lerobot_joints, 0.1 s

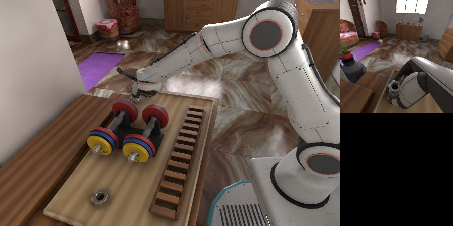R joints 31 31 96 -77 39 129, 647 -466 30, 48 -17 -86, -30 -95 2, 30, tips 23 30 177, 22 101 178, 9 62 105, -14 57 94, -30 55 85. Torso joints 362. Base. Camera 463 332 596, 2 -76 -65, -100 1 -4
{"j1.pos": 30.7, "j2.pos": 30.6, "j3.pos": 96.3, "j4.pos": -77.2, "j5.pos": 38.9, "j6.pos": 129.3, "grip.pos": 22, "thumb_x.pos": 22.8, "thumb_y.pos": 29.5, "thumb_z.pos": 177.0, "index_x.pos": 21.6, "index_y.pos": 100.9, "index_z.pos": 178.2, "middle_x.pos": 9.1, "middle_y.pos": 61.7, "middle_z.pos": 105.5, "ring_x.pos": -14.0, "ring_y.pos": 57.0, "ring_z.pos": 93.7, "little_x.pos": -29.9, "little_y.pos": 55.4, "little_z.pos": 84.6, "t1.pos": 361.9, "forward.pos": 0.0, "left.pos": 0.0, "turn_left.pos": 0.0}

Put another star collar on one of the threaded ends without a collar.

{"j1.pos": 30.6, "j2.pos": 30.9, "j3.pos": 96.3, "j4.pos": -78.2, "j5.pos": 39.3, "j6.pos": 130.0, "grip.pos": 10, "thumb_x.pos": 21.8, "thumb_y.pos": 36.0, "thumb_z.pos": 176.1, "index_x.pos": 21.5, "index_y.pos": 94.7, "index_z.pos": 177.3, "middle_x.pos": 9.1, "middle_y.pos": 61.6, "middle_z.pos": 104.5, "ring_x.pos": -14.0, "ring_y.pos": 57.0, "ring_z.pos": 93.8, "little_x.pos": -29.5, "little_y.pos": 55.4, "little_z.pos": 84.7, "t1.pos": 361.8, "forward.pos": 0.0, "left.pos": -0.1, "turn_left.pos": 0.0}
